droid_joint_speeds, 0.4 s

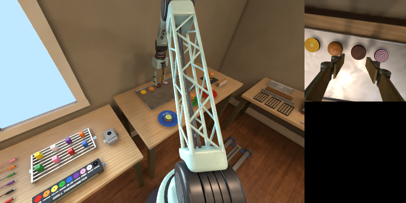R joints 30 54 80 0 48 -30, 821 -462 74, -2 1 -100, 0 -100 -1, 72. Torso joints 211. Camera 47 163 765, 59 -41 -69, -57 -82 0

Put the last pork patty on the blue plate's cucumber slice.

[0.00, 0.04, -0.09, 0.00, 0.05, 0.00, 0.59, 0.000]
